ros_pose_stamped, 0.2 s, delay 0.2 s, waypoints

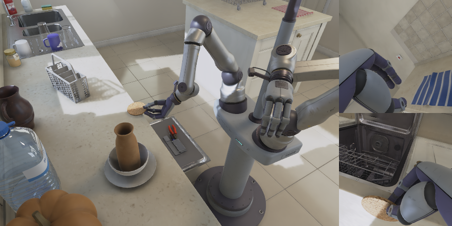R 531 -203 5, 94 -34 -4, -4 0 -100, 2, tips 17 39 137, 23 57 138, 6 58 137, -12 53 133. L 358 362 304, 39 42 -82, -56 -60 -57, 28, tips 17 -29 137, 24 -73 137, 6 -73 137, -14 -75 134. Camera 797 686 770, -31 -69 -65, -92 40 0
right_pose: {position: {x: 0.5308, y: -0.2028, z: 0.0047}, orientation: {x: -0.418, y: 0.588, z: -0.569, w: 0.395}}
right_gripper: {position: 0.0021}
right_thumb: {thumb_x: 0.0166, thumb_y: 0.0391, thumb_z: 0.1368}
right_index: {index_x: 0.0229, index_y: 0.0569, index_z: 0.1383}
right_middle: {middle_x: 0.0055, middle_y: 0.0584, middle_z: 0.1374}
right_ring: {ring_x: -0.0120, ring_y: 0.0534, ring_z: 0.1334}
left_pose: {position: {x: 0.3580, y: 0.3624, z: 0.3036}, orientation: {x: -0.887, y: 0.352, z: -0.110, w: 0.279}}
left_gripper: {position: 0.0280}
left_thumb: {thumb_x: 0.0166, thumb_y: -0.0287, thumb_z: 0.1365}
left_index: {index_x: 0.0244, index_y: -0.0730, index_z: 0.1374}
left_middle: {middle_x: 0.0055, middle_y: -0.0734, middle_z: 0.1373}
left_ring: {ring_x: -0.0139, ring_y: -0.0745, ring_z: 0.1336}

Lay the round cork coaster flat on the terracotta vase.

right_pose: {position: {x: 0.5388, y: -0.1845, z: 0.0647}, orientation: {x: -0.422, y: 0.584, z: -0.569, w: 0.397}}
right_gripper: {position: 0.0000}
right_thumb: {thumb_x: 0.0175, thumb_y: 0.0523, thumb_z: 0.1323}
right_index: {index_x: 0.0219, index_y: 0.0487, index_z: 0.1349}
right_middle: {middle_x: 0.0055, middle_y: 0.0550, middle_z: 0.1357}
right_ring: {ring_x: -0.0123, ring_y: 0.0524, ring_z: 0.1332}
left_pose: {position: {x: 0.3582, y: 0.3629, z: 0.3042}, orientation: {x: -0.886, y: 0.352, z: -0.113, w: 0.280}}
left_gripper: {position: 0.0276}
left_thumb: {thumb_x: 0.0167, thumb_y: -0.0285, thumb_z: 0.1363}
left_index: {index_x: 0.0243, index_y: -0.0739, index_z: 0.1372}
left_ring: {ring_x: -0.0141, ring_y: -0.0746, ring_z: 0.1336}
